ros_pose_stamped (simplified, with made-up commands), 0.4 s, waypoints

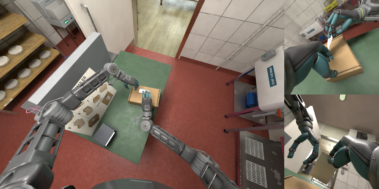R 508 13 1046, 94 13 -31, 32 -4 95, 0, tips 16 41 122, 21 51 125, 2 49 125, -11 46 120. L 556 114 1010, -3 -2 -100, 0 100 -2, 40, tips 15 -19 124, 21 -74 125, 4 -74 125, -13 -75 122. Base. Head 5 66. Camera 219 5 1663, 41 3 -91, 8 -100 0
right_pose: {position: {x: 0.5076, y: 0.0134, z: 1.0461}, orientation: {x: 0.558, y: 0.588, z: 0.457, w: 0.366}}
right_gripper: {position: 0.0000}
right_thumb: {thumb_x: 0.0165, thumb_y: 0.0413, thumb_z: 0.1219}
right_index: {index_x: 0.0210, index_y: 0.0509, index_z: 0.1251}
right_middle: {middle_x: 0.0021, middle_y: 0.0488, middle_z: 0.1248}
right_ring: {ring_x: -0.0114, ring_y: 0.0457, ring_z: 0.1200}
left_pose: {position: {x: 0.5559, y: 0.1139, z: 1.0098}, orientation: {x: -0.002, y: -1.000, z: 0.009, w: 0.014}}
left_gripper: {position: 0.0399}
left_thumb: {thumb_x: 0.0147, thumb_y: -0.0192, thumb_z: 0.1241}
left_index: {index_x: 0.0208, index_y: -0.0741, index_z: 0.1255}
left_middle: {middle_x: 0.0040, middle_y: -0.0742, middle_z: 0.1254}
left_ring: {ring_x: -0.0126, ring_y: -0.0751, ring_z: 0.1215}
base: {forward: 0.0000, left: 0.0000, turn_left: 0.000}
head: {pan: 0.081, tilt: 1.152}

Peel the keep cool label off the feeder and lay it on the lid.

right_pose: {position: {x: 0.5307, y: -0.0028, z: 1.0235}, orientation: {x: 0.590, y: 0.556, z: 0.439, w: 0.387}}
right_thumb: {thumb_x: 0.0175, thumb_y: 0.0615, thumb_z: 0.1128}
right_index: {index_x: 0.0195, index_y: 0.0320, index_z: 0.1151}
right_middle: {middle_x: 0.0051, middle_y: 0.0416, middle_z: 0.1210}
right_ring: {ring_x: -0.0118, ring_y: 0.0466, ring_z: 0.1194}
left_pose: {position: {x: 0.5943, y: 0.0851, z: 1.0140}, orientation: {x: 0.020, y: -1.000, z: 0.013, w: -0.002}}
left_gripper: {position: 0.0397}
left_thumb: {thumb_x: 0.0148, thumb_y: -0.0191, thumb_z: 0.1241}
left_index: {index_x: 0.0205, index_y: -0.0743, index_z: 0.1255}
left_middle: {middle_x: 0.0035, middle_y: -0.0736, middle_z: 0.1254}
left_ring: {ring_x: -0.0133, ring_y: -0.0751, ring_z: 0.1215}
base: {forward: 0.0000, left: 0.0001, turn_left: 0.000}
